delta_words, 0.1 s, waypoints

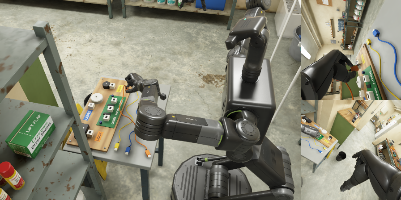R 198 639 1194, 0 100 0, -98 0 21, 72, tips 15 -12 123, 15 106 124, 6 44 74, -10 40 66, -21 39 60. L -123 944 948, -70 70 15, -4 17 -98, 6, tips 16 -31 124, 16 -59 125, 6 -44 66, -10 -42 59, -22 -41 53. Base. Camera 1910, -1 74 68, 100 1 0

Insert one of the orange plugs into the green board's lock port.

R right 0 tipaway 0 close 1t500500500i500500500m500500500r500500500l500500500 L left 39 down 6 near 12 tipnear 7 cw 8 tipleft 9 close 6t500494499i501505499m500500501r499500501l500500500 B500500500
